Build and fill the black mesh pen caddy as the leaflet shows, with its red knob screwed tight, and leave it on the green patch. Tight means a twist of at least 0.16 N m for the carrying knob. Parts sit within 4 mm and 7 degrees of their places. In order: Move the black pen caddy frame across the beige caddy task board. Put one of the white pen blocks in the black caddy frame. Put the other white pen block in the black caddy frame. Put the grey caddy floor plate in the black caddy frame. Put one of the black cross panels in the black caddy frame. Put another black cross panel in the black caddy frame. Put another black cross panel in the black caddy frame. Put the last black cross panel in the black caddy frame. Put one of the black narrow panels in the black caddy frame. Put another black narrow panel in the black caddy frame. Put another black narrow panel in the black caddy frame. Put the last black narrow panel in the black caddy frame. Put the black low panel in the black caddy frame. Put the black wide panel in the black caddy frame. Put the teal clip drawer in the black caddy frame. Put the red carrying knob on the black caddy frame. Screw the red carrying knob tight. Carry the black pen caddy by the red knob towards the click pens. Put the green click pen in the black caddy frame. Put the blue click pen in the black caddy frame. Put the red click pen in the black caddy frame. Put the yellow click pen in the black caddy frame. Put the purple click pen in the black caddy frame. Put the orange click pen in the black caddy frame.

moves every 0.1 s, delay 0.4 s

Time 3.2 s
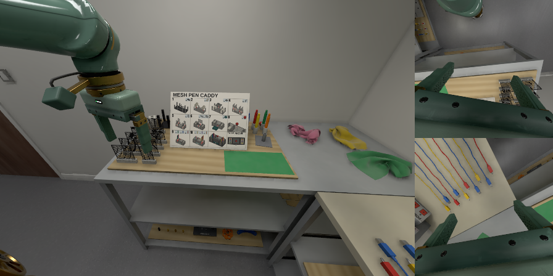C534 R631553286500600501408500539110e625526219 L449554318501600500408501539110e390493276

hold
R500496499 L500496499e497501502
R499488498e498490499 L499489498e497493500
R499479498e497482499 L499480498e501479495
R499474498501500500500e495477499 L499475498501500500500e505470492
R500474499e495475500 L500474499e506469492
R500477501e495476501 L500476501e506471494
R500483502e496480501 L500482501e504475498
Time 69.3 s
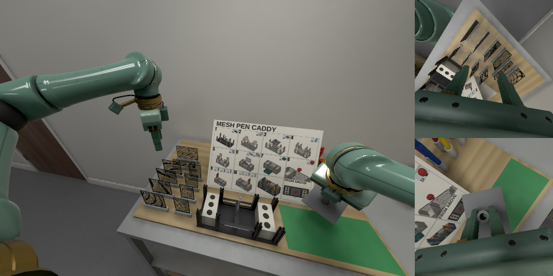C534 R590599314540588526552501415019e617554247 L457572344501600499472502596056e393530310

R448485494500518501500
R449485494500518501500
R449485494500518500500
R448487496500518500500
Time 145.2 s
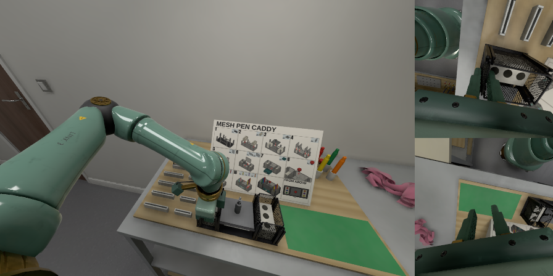C534 R609571280500600500402500479029e627524211 L499616306501600498522502598013e432540328

L481500542500500500510
L479509547
L478510548501500501500
L479509548
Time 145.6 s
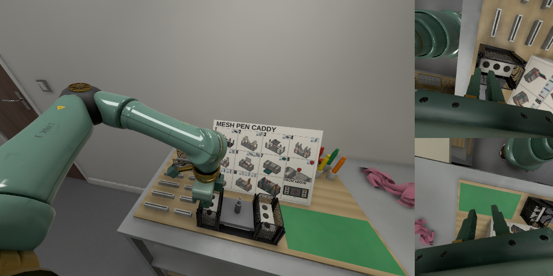C534 R609571280500600500402500479029e627524211 L496603312501600499521501598013e428532327

L479509548
L479510548
L478510548
L478510548
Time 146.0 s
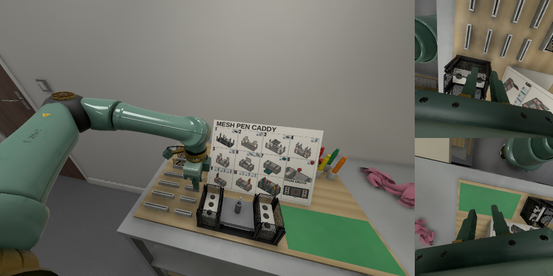C534 R609571280500600500402500479029e627524211 L487607334500600499521501598023e416537324

L479509548
L480509548
L480510546
L484513536
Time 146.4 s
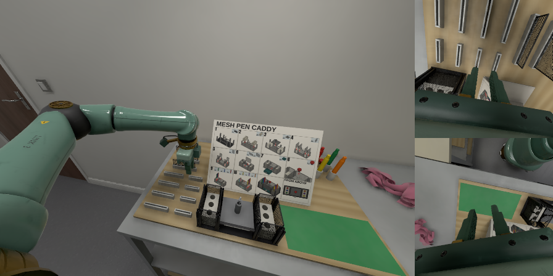C534 R609571280500600500402500479029e627524211 L479611352500600498521501598023e413541324

L490515523
L496510511
hold
hold
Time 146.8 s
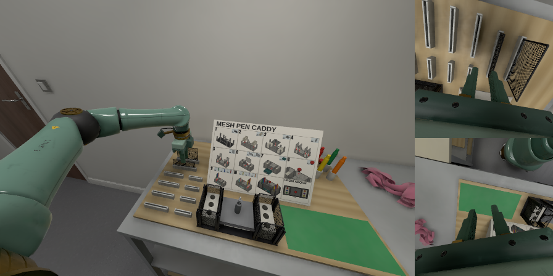C534 R609571280500600500402500479029e627524211 L469616372501600498521501598023e417547325

L500500499501499501500
hold
hold
L501511500
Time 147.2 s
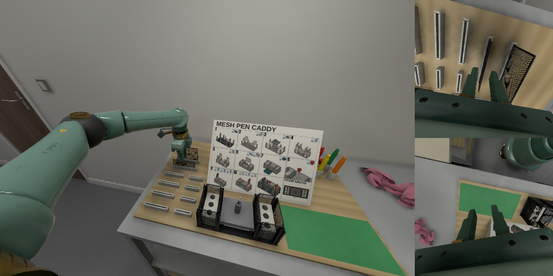C534 R609571280500600500402500479029e627524211 L468618375501600499521501598023e418548325

L501522500501500499500
L500523500
L499516500
L500508499
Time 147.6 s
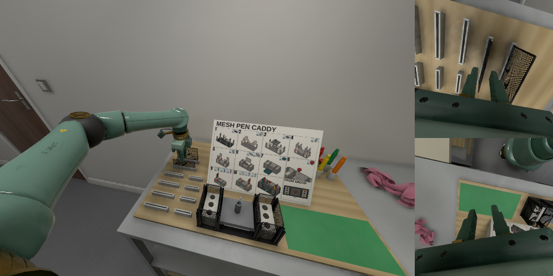C534 R609571280500600500402500479029e627524211 L468619375500600500520500598023e418548326

L500502499e502498501
hold
hold
hold
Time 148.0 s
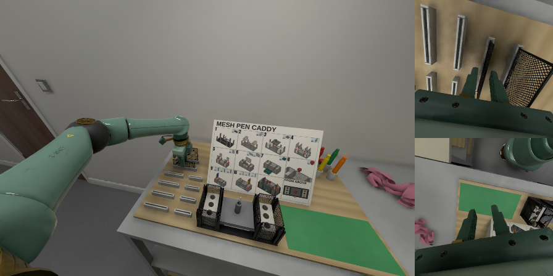C534 R609571280500600500402500479029e627524211 L469628375500600500520500598023e419553325

L500500500500500500477
hold
hold
hold
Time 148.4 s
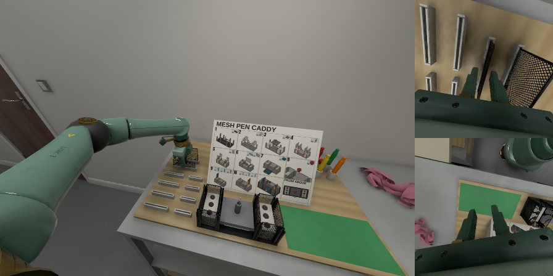C534 R609572280500600500402500479029e627524211 L469628376500600501520499598023e419552326

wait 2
L500485500
L500470499
L502458495
L507455489
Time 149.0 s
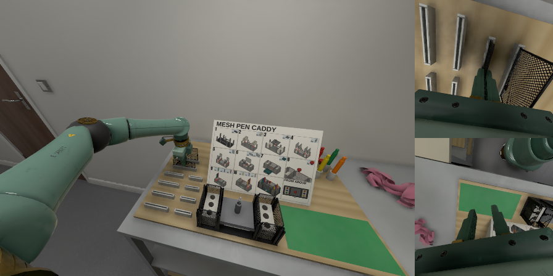C534 R609572280500600500402500479029e627524211 L469628376500600500520500598002e419552326

L515458479
L522463469
L526468462
L528471460e505477499
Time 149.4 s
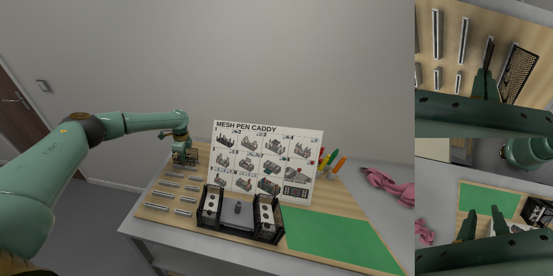C534 R609572280500600500402500479029e627524211 L469618375501600501520499598002e417547325

L530475458
L530478457
L531481456
L531483455
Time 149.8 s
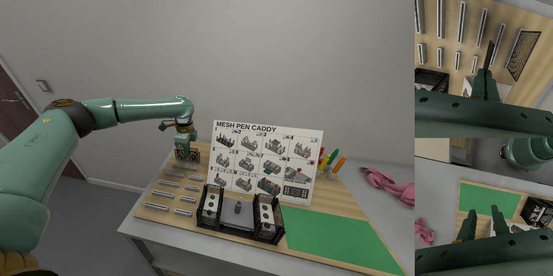C534 R609572280500600500402500479029e627524211 L477602364500600501520499598002e416539324

L532485455499501500500
L532485455
L532487454
L532492454
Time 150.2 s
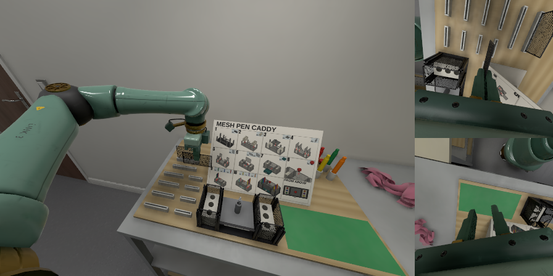C534 R609572280500600500402500479029e627524211 L491591344500600501520499598002e422528324

L531502455
L531512456
L529522459500501499500
L526528463
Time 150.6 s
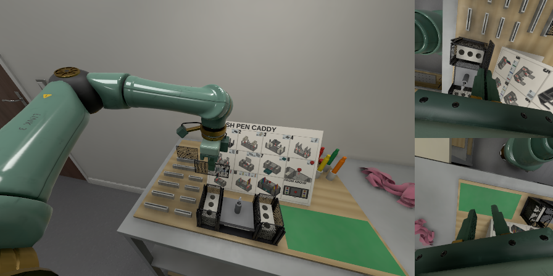C534 R609572280500600500402500479029e627524211 L503586327500600501521499598002e431523325

L519529473
L512526483
L505516492
L501506497
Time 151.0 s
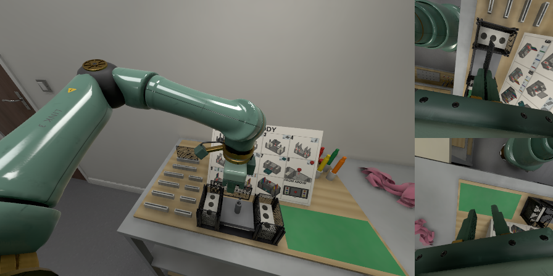C534 R609572280500600500402500479029e627524211 L516591309500600501521500598002e446521324

hold
hold
L499504501499500500500
L499508502499499500500
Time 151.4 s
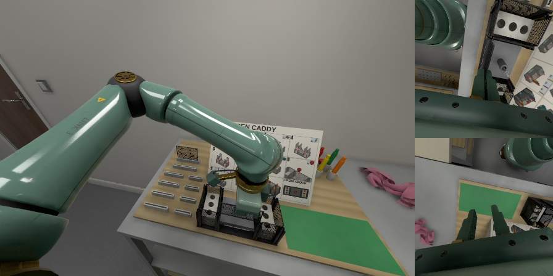C534 R609572280500600500402500479029e627524211 L521601301500600500522500598002e456526325

L499512501
L500516500
L500523499
L500528499
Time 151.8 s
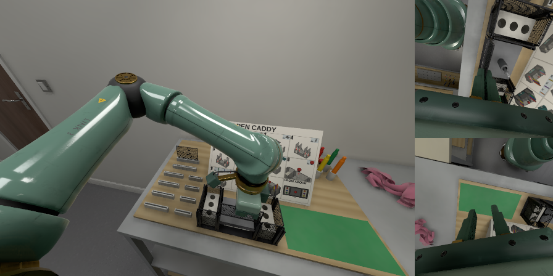C534 R609572280500600500402500479029e627524211 L521602301500600500522500598002e455527325

L500524499
L499516499
L499507499
hold
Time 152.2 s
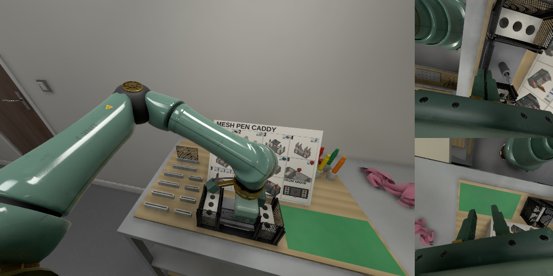C534 R609572280500600500402500479029e627524211 L521609302500600499521501598002e456531326

hold
L499505499499500500511
hold
L500503500
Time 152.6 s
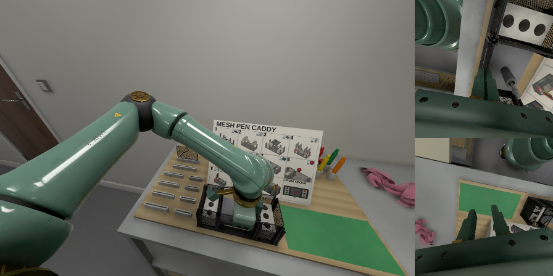C534 R609572280500600500402500479029e627524211 L522615302500600500521500598002e457536327

hold
hold
hold
hold
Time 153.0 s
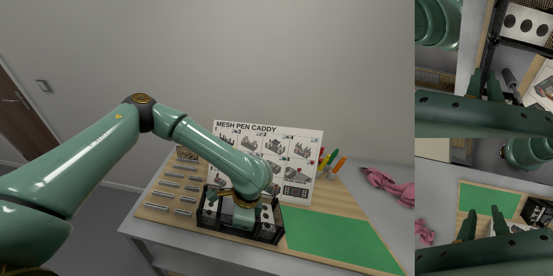C534 R609572280500600500402500479029e627524211 L521617301500600499521501598013e457537327

L500484500
L499468501
L495460508
L489461517
L482470531
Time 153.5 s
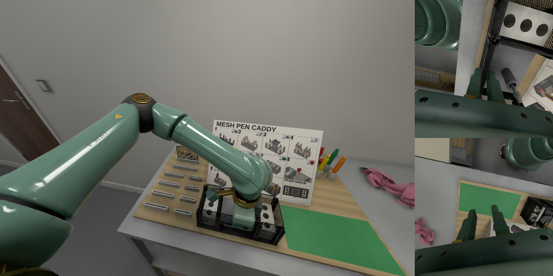C534 R609572280500600500402500479029e627524211 L521616301500600499521501598013e457535327

L476481540500500500510
L473492545
L473499546
L473503547
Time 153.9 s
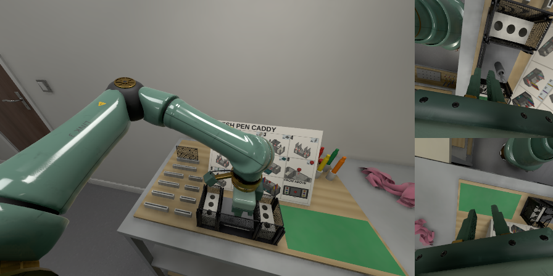C534 R609572280500600500402500479029e627524211 L519602305501600499521501598013e452527326

L472504547501499501500
L472505547
L473505547
L473504546
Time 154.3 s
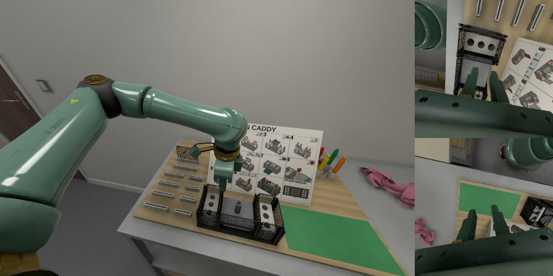C534 R609572280500600500402500479029e627524211 L509597323501600499521501598023e437528327

L473504546
L472505547
L473505547
L473504547
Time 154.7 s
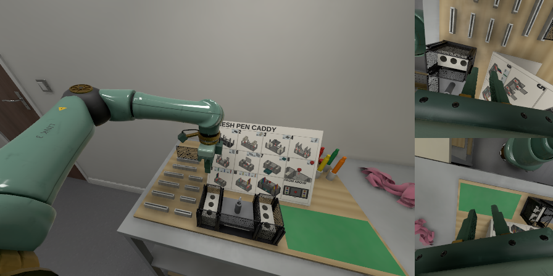C534 R609572280500600500402500479029e627524211 L497599343501600499520501598023e427533327

L473504547
L473504547
L475505545e517506504
L480509535e516507503
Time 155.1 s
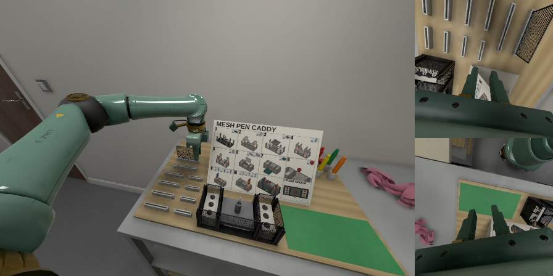C534 R609572280500600500402500479029e627524211 L486601363501600499520501598023e423538326

L487512523502499501500
L494509511
hold
hold
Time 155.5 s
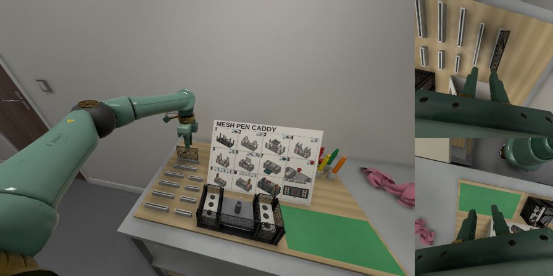C534 R609572280500600500402500479029e627524211 L475603383501600499520501598023e428542328

hold
L502511501500501500500
L503523501500502500500
L502525500
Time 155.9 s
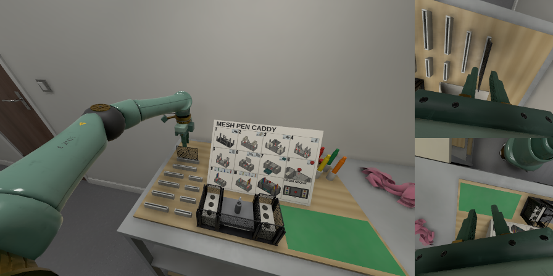C534 R609572280500600500402500479029e627524211 L471607389500600500519500598023e431544328

L501518499
L500509499
hold
L500500500
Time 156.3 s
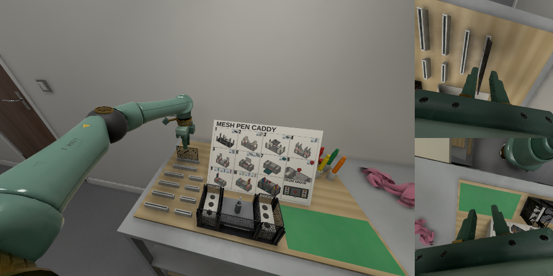C534 R609572280500600500402500479029e627524211 L472612389500600500521500598023e432547329

L500500500500500500477
hold
hold
hold
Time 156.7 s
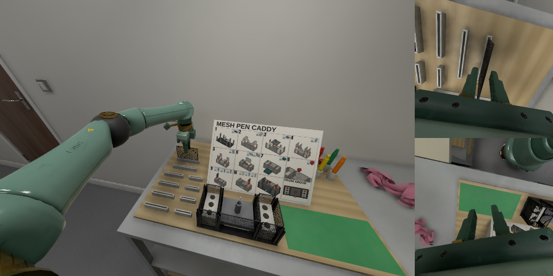C534 R609572280500600500402500479029e627524211 L472617389500600500521500598023e433549329

hold
hold
L500485500
L500470498
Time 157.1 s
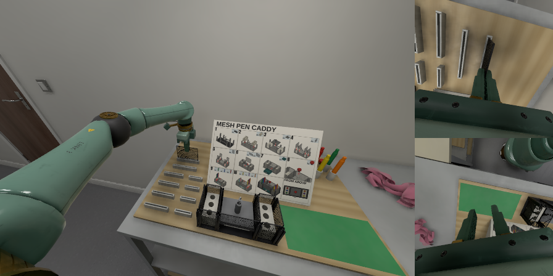C534 R609572280500600500402500479029e627524211 L472617389500600500521500598002e433550329

L501460491
L501462480
L502472464e469479493
L504485450e465482490
L506491443e466486488
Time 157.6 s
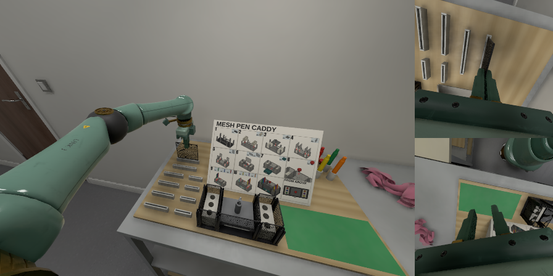C534 R609572280500600500402500479029e627524211 L472607388500600501521499598002e430544328

L508492442e475487490
L517492446e488489494
L528491452e505489500
L540490461e521487505
